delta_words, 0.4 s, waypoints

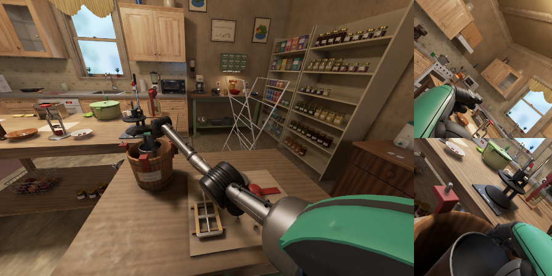R -276 369 603, -14 98 13, -61 -19 77, 96, tips 15 -10 123, 21 111 122, 4 109 125, -13 104 122, -28 100 105. L -524 128 156, -5 -8 100, 96 25 7, 96, tips 15 12 123, 21 -106 124, 4 -106 125, -13 -107 122, -28 -104 102. Base. Head -36 23. Camera 1371, 1 45 89, 100 -3 0

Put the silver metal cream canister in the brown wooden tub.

R down 10 near 1 close 6t497525502i497471506m502480502r503489502l500501499 L right 0 B500500500
